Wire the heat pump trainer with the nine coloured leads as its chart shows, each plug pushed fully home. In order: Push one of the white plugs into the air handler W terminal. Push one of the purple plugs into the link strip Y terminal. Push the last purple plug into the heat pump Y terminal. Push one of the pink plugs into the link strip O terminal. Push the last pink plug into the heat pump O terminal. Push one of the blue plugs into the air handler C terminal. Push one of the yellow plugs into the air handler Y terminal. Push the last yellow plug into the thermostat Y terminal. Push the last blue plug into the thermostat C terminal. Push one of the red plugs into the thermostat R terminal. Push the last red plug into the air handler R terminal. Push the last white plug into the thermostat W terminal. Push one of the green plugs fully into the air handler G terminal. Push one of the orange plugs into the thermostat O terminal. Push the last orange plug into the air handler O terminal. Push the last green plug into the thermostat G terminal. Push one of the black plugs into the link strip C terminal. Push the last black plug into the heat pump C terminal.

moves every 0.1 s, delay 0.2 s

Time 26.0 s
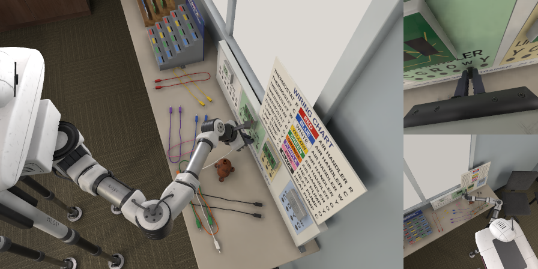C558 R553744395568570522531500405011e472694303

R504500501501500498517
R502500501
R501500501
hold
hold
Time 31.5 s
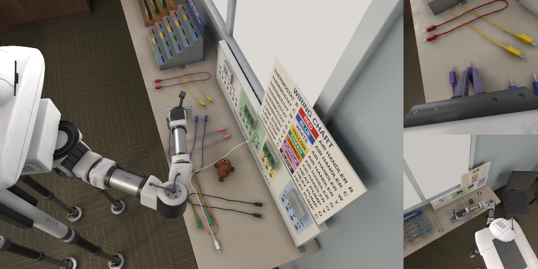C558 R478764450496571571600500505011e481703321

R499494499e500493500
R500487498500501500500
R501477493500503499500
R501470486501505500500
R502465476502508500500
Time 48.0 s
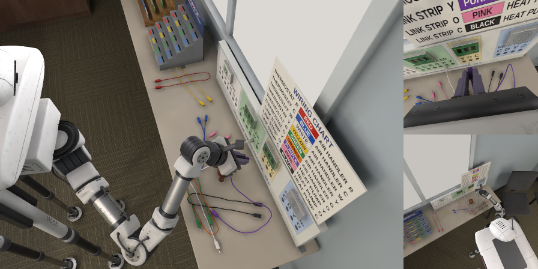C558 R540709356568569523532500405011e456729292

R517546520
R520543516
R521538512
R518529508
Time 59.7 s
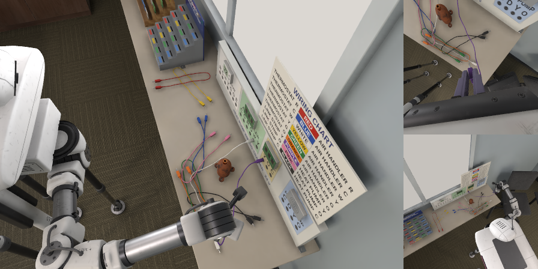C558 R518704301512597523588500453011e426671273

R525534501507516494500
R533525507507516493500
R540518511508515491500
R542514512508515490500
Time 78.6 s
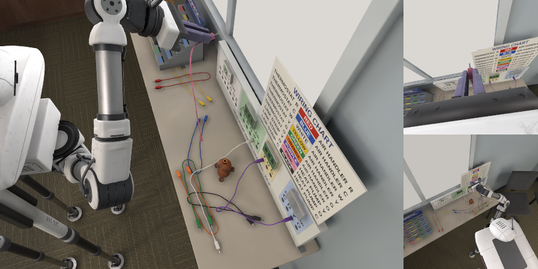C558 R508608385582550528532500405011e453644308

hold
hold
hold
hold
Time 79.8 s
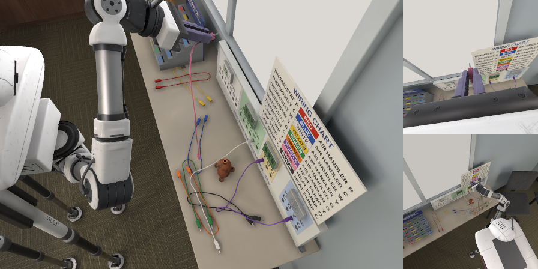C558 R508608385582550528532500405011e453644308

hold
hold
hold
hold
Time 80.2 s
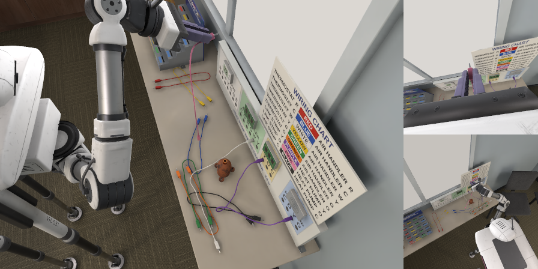C558 R508608385582550528532500405011e453644308

hold
hold
hold
hold
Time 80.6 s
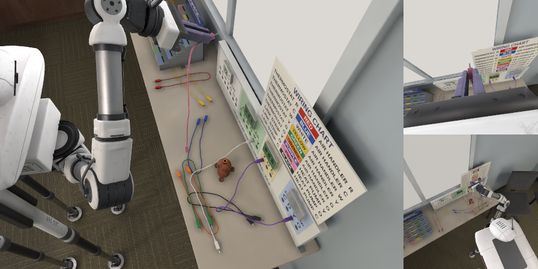C558 R508608385582550528532500405011e453644308

hold
hold
hold
hold
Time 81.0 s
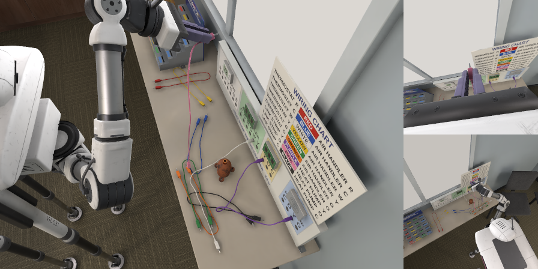C558 R508608385582550528532500405011e453644308

hold
hold
hold
hold
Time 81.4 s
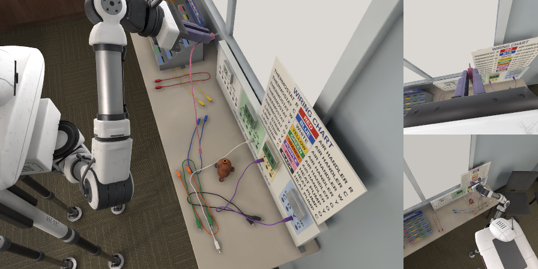C558 R508608385582550528532500405011e453644308

hold
hold
hold
hold
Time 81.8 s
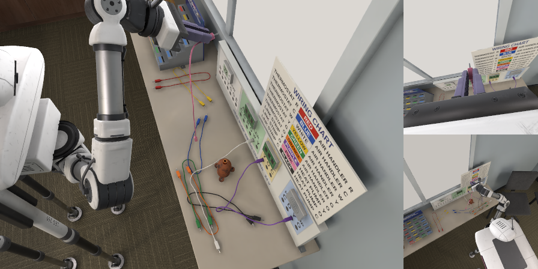C558 R508608385582550528532500405011e453644308

hold
hold
hold
hold
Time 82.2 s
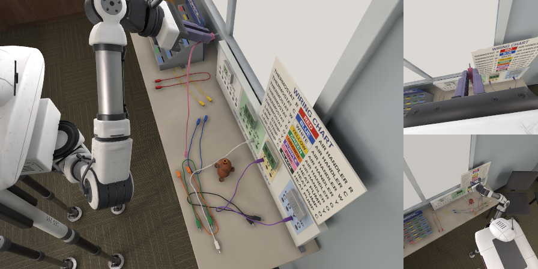C558 R508607385582550528532500405011e453644308

hold
hold
hold
hold
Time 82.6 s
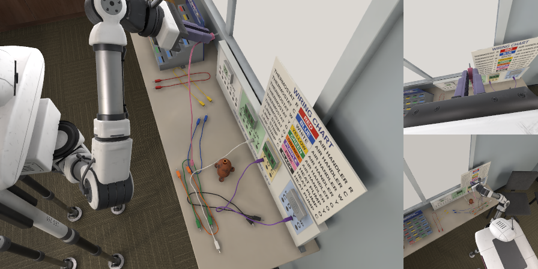C558 R508608385582550528532500405011e453644308

hold
hold
hold
hold
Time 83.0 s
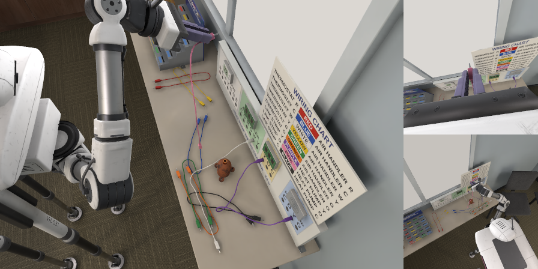C558 R508608385582550528532500405011e453644308

hold
hold
hold
hold
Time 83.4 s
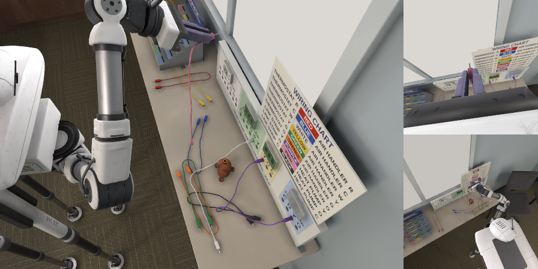C558 R508608385582550528532500405011e453644308

hold
hold
hold
hold
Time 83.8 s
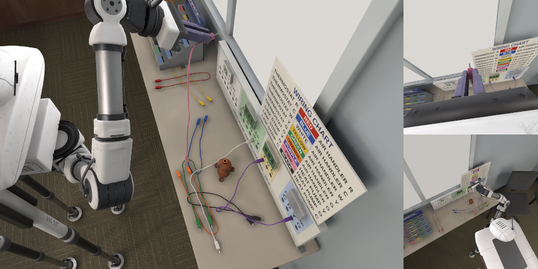C558 R508608385582550528532500405011e453644308

hold
hold
hold
hold
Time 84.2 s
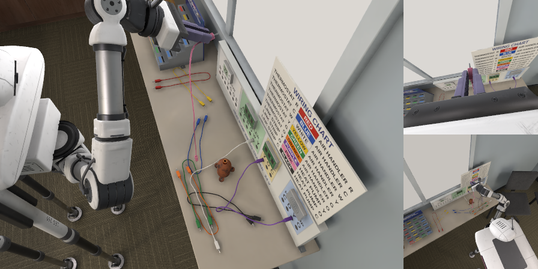C558 R508608385582550528532500405011e453644308

hold
hold
hold
hold
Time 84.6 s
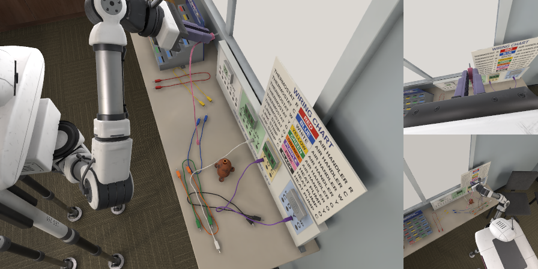C558 R508608385582550528532500405011e453644308

hold
hold
hold
hold
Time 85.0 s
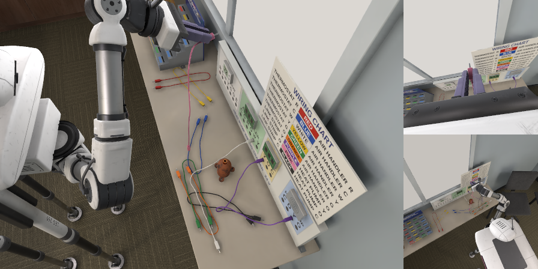C558 R508608385582550528532500405011e453644308

hold
hold
hold
hold
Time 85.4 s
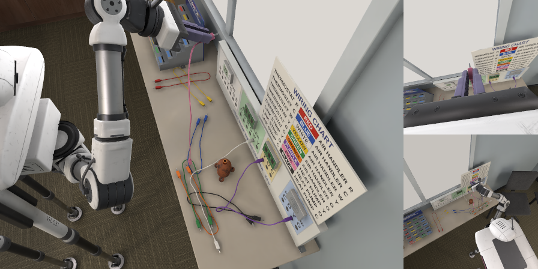C558 R508607385582550528532500405011e453644308

hold
hold
hold
hold
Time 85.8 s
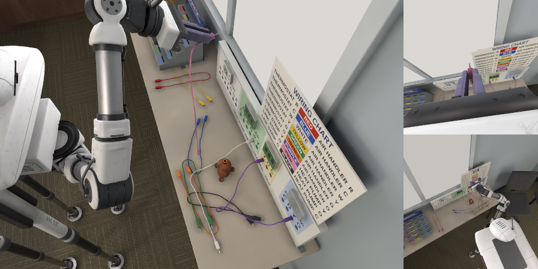C558 R508608385582550528532500405011e453644308

hold
hold
hold
hold
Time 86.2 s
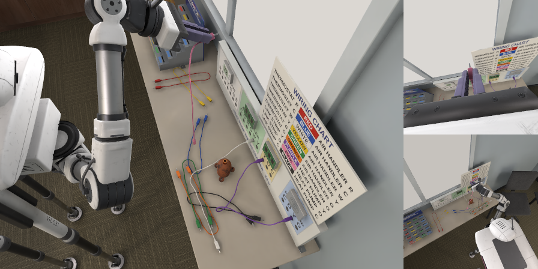C558 R508608385582550528532500405011e453644308

hold
hold
hold
hold
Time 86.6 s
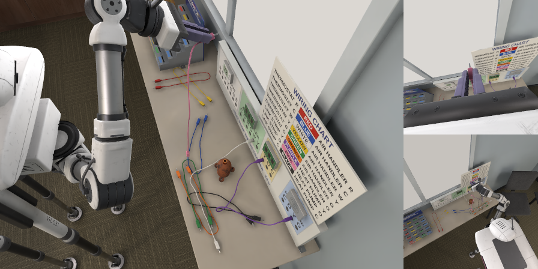C558 R508608385582550528532500405011e453644308

hold
hold
hold
hold
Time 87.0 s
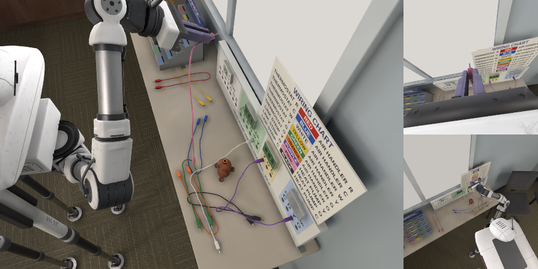C558 R508608385582550528532500405011e453644308

hold
hold
hold
hold
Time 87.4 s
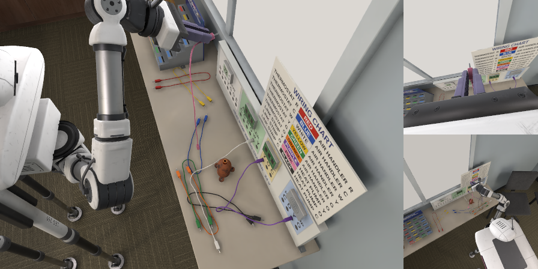C558 R508608385582550528532500405011e453644308

hold
hold
hold
hold
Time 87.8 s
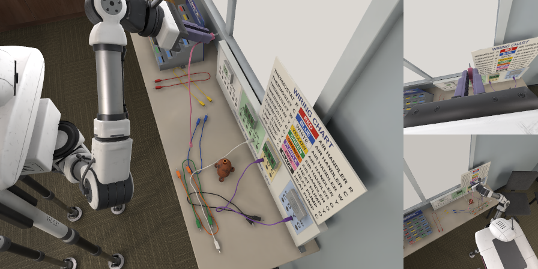C558 R508608385582550528532500405011e453644308

hold
hold
hold
hold
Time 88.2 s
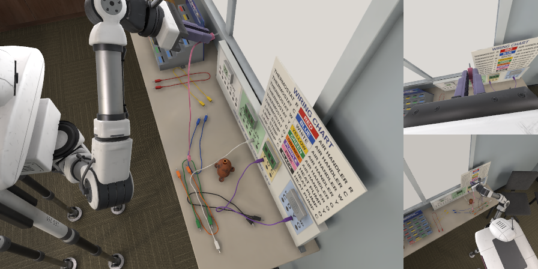C558 R508608385582550528532500405011e453644308

hold
hold
hold
hold
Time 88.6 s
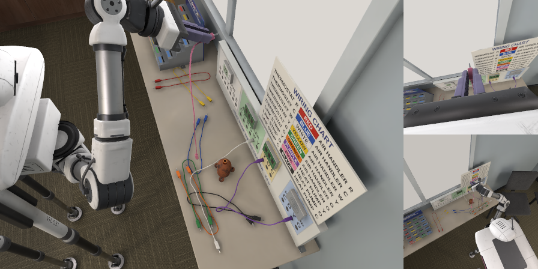C558 R508608385582550528532500405011e453644308

hold
hold
hold
hold
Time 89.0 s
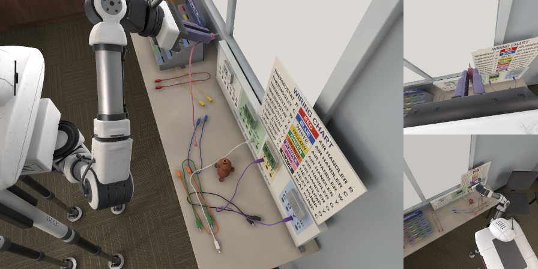C558 R508608385582550528532500405011e453644308

hold
hold
hold
hold
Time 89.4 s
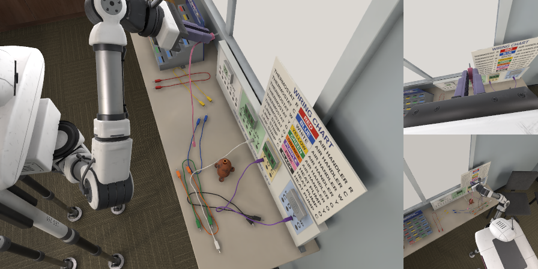C558 R508608385582550528532500405011e453644308

hold
hold
hold
hold
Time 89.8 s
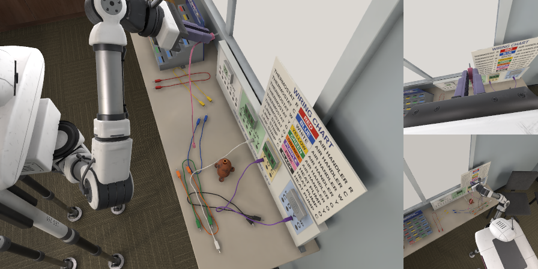C558 R508608385582550528532500405011e453644308

hold
hold
hold
hold
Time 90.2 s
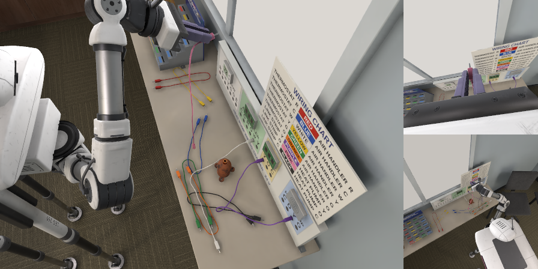C558 R508608385582550528532500405011e453644308

hold
hold
hold
hold
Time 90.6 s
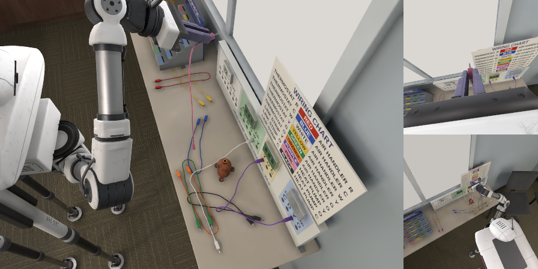C558 R508608385582550528532500405011e453644308

hold
hold
hold
hold
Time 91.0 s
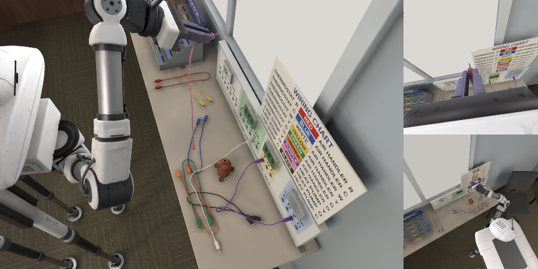C558 R508608385582550528532500405011e453644308

hold
hold
hold
hold
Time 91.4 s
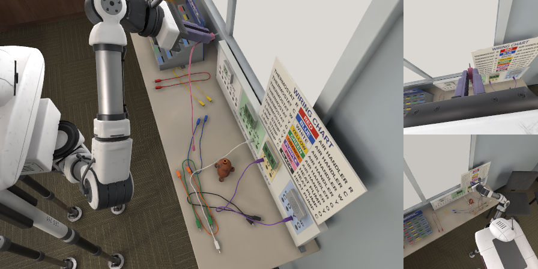C558 R508608385582550528532500405011e453644308

hold
hold
hold
hold
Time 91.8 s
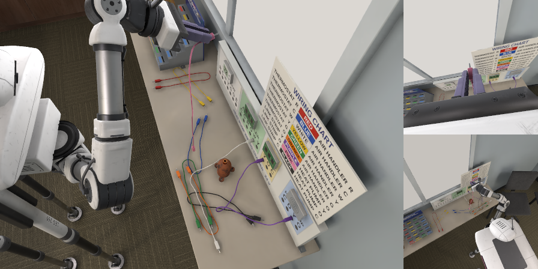C558 R508608385582550528532500405011e453644308

hold
hold
hold
hold
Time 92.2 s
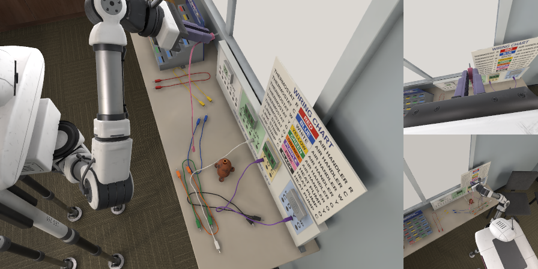C558 R508608385582550528532500405011e453644308

hold
hold
hold
hold
R503500490
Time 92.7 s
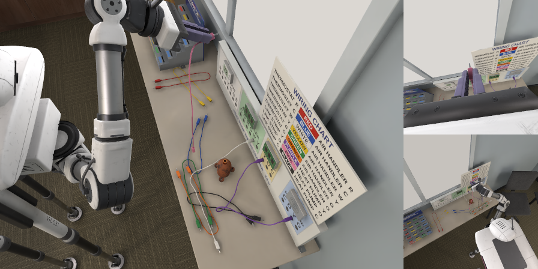C558 R508607385582550528532500405011e453644308

R506499479
R508499474
R508499474
R508499475
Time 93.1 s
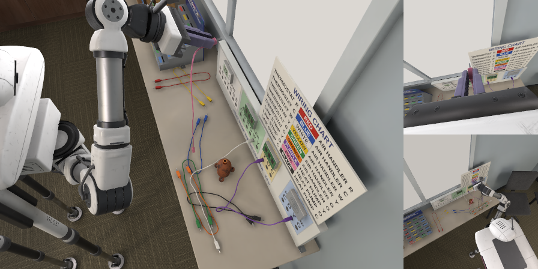C558 R509607379582550528532500405011e452646306

R507498475
R507498475e499509491
R508499473e500510491
R511499465e497511488
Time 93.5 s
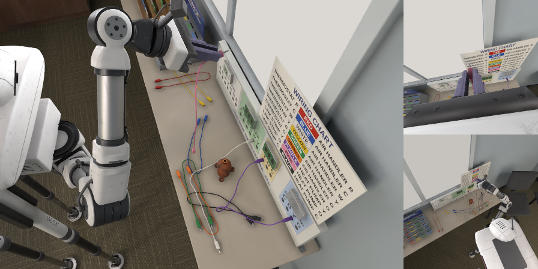C558 R513607368582550528532500405011e451649301

R514498455e494512486
R516498451e495512487
R519500452
R524503456
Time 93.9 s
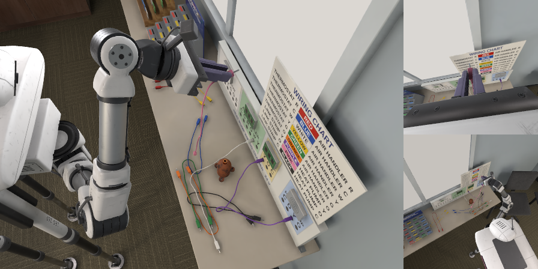C558 R518606351582550528533500405011e450654296

R529506458500501501500
R531507458
R531506458
R530506459
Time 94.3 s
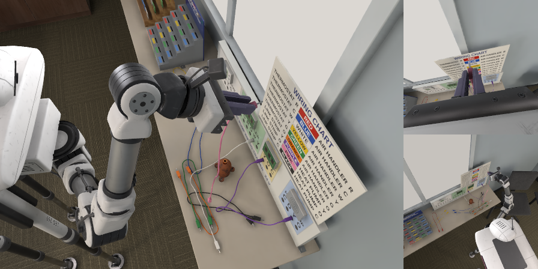C558 R529608332581551528532500405011e449658292

R528506462
R523505469
R518503476
R515502480
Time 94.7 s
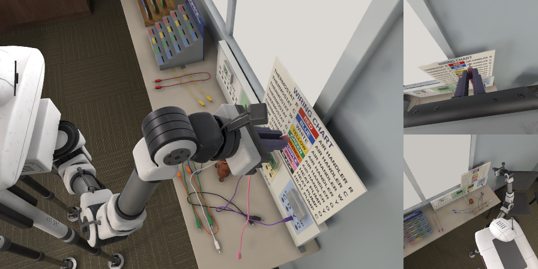C558 R541611316581551528532500405011e450659292

R515502480
R515503479
R515503479
R514502481
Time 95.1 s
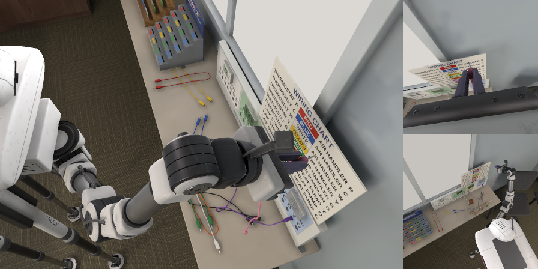C558 R549613305581551528532500405011e451658294

R513502483
R508502489
hold
hold
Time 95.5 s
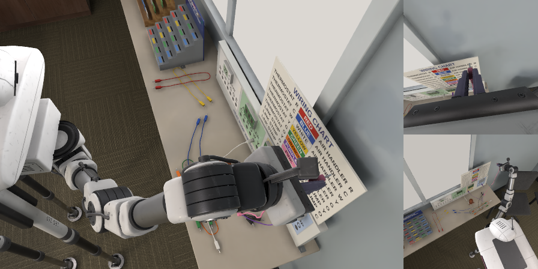C558 R555614297581551528532500405011e453654299

hold
hold
hold
hold
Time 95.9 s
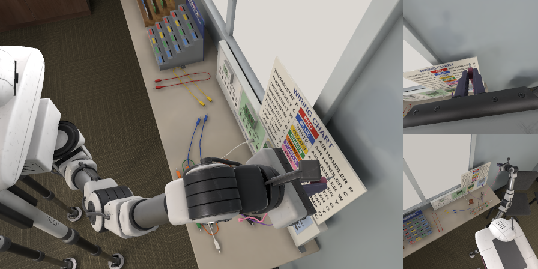C558 R555614297581551527532500405011e453654299

hold
hold
hold
hold
